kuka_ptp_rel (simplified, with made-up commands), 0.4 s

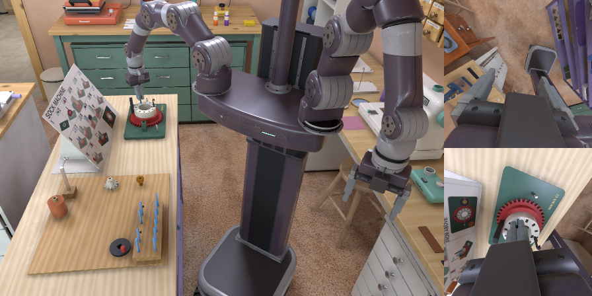R joints 105 58 29 55 0 38 7, -67 -663 937, 0 0 -100, -92 38 0, 4. L joints 43 9 13 126 0 33 -43, 271 388 1154, 0 0 -100, 0 -100 0, 94. Torso joints 872. Base. Camera 924 372 1738, -68 -40 -62, -53 85 3

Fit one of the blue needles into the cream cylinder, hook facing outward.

R: PTP_REL {A1 0.01, A2 0.14, A3 -0.03, A4 -0.11, A5 -0.03, A6 -0.03, A7 0.01}
R: GRIP(19.2)
